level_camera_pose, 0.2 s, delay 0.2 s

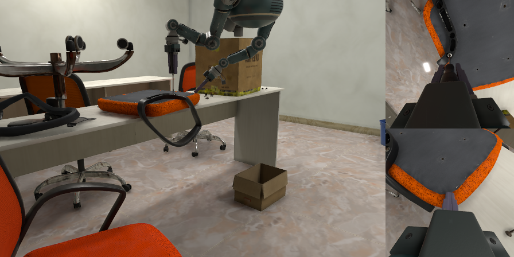R 17 243 1809, -71 71 -1, -2 0 100, 0. L -105 111 1615, -1 100 0, -65 0 76, 30. Camera 1075, 0 25 97, 100 1 0
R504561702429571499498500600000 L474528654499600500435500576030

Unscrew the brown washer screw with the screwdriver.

R504563702431572499498500600000 L474528653499600500529501596000
